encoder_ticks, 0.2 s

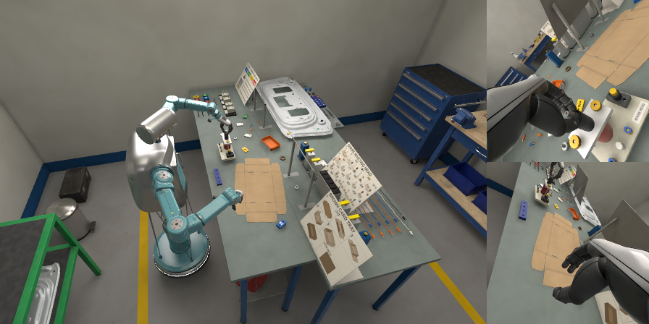R joints 75 84 -68 114 105 -59 -26, 413 -335 247, 0 0 -100, 62 78 0, 40, tips 15 19 124, 24 74 125, 7 74 125. L joints 93 76 -96 97 89 -45 -1, 505 404 196, 1 0 -100, -93 37 -1, 14, tips 16 -32 124, 24 -59 125, 6 -63 126. Torso joints 385. Base. Camera 213 -1251 1466, 18 70 -69, 97 -25 0
2900,3005,1275,3345,3238,1371,1757,40,15,19,124,24,74,125,7,74,125,3101,2918,952,3151,3064,1537,2033,14,16,-32,124,24,-59,125,6,-63,126,385,0,0,2048

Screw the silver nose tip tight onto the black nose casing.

2902,3006,1276,3346,3238,1369,1758,40,15,20,124,24,74,125,7,74,125,3128,2902,922,3093,3210,1520,1815,0,18,-59,113,21,-46,120,5,-49,119,384,0,0,2048
